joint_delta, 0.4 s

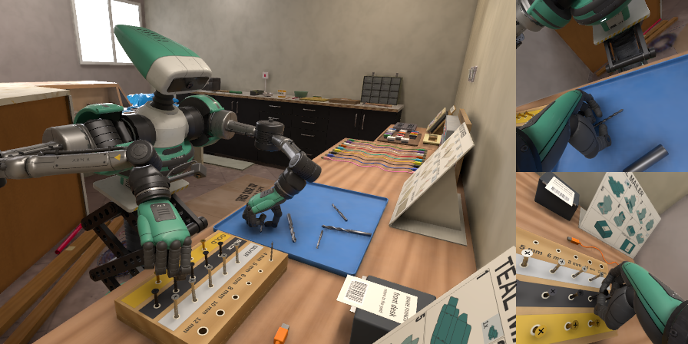R joints 140 88 -118 123 54 -77 62, 520 -404 71, 6 -12 -99, 90 -42 10, 0, tips 18 36 106, 19 52 108, 6 44 67, -10 41 59, -21 41 53. L joints 102 3 -89 55 122 -101 -100, 498 -48 -1, -3 7 -100, 92 40 0, 6, tips 18 -32 106, 18 -62 107, 6 -43 74, -10 -40 66, -21 -39 60. Torso joints 135. Base. Camera 862 -737 426, -46 83 -32, 87 49 4

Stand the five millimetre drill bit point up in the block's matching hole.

R492501496501492508506500t500503499i501497498m500501499r500501499l500500500 L498499499498498501498494t500496501i500504501m500500500r500500500l500500500 B500500500
